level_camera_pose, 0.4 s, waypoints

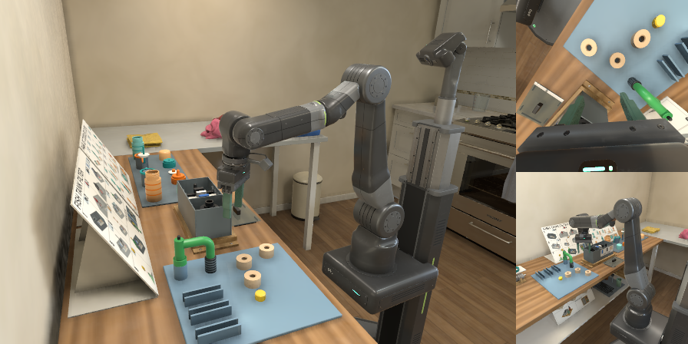R -57 426 895, -5 100 1, -33 -1 -94, 66. Base. Camera 573, 1 34 94, 100 -3 0
R486607474495600501467499406066 B500500500

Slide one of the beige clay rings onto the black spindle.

R494619459500600500462500408066
